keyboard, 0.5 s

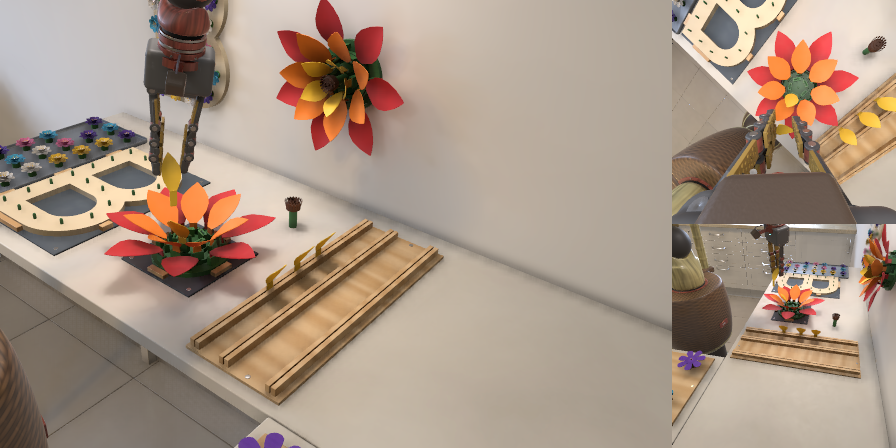R -226 431 898, -17 98 11, 97 15 17, 26. Base. Camera 647, 3 51 86, 100 -6 0

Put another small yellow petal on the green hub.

> a31 f62 w53 k1 q49 x1
